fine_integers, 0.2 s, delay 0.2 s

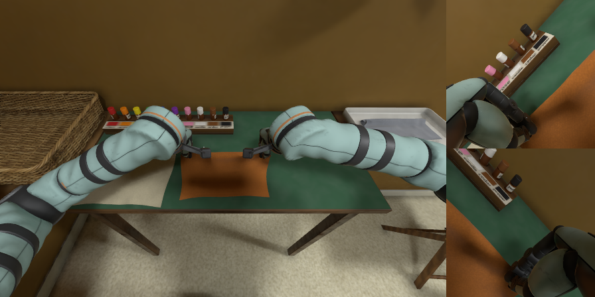R 527 -109 83, 0 0 -100, 100 0 0, 0, tips 10 34 102, 17 35 103, 4 46 103. L 527 97 82, 0 0 -100, -100 -1 0, 0, tips 9 -37 101, 17 -35 103, 4 -49 103. Base. Head 0 34. Camera 217 0 470, 65 0 -76, 0 -100 0
52734,-10917,8278,22208,22220,80,0,958,3431,10190,1735,3537,10296,369,4580,10308,52730,9683,8189,22270,-22136,32,0,939,-3681,10125,1733,-3474,10261,379,-4893,10304,0,0,0,15,5993

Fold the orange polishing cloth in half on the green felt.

50350,-11051,11467,22219,22217,41,0,1486,4561,9664,1587,2667,9829,417,4417,10223,50277,9811,11339,22270,-22129,-9,11,1474,-4628,9735,1553,-2574,9752,382,-4769,10243,-3,20,1,19,5993
